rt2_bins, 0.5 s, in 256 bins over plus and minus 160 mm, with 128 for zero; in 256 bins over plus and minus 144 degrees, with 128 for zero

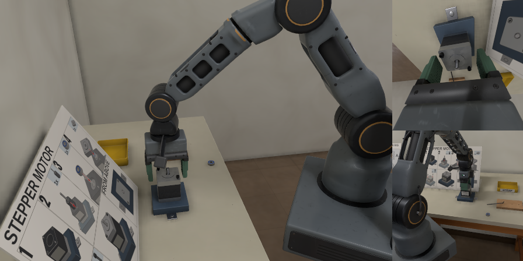R 483 163 93, 0 0 -100, 82 57 0, 73. Base. Camera 138 733 560, 37 -80 -47, -91 -42 -1

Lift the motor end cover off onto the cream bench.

0 128 128 123 128 128 128 128 128 128 128
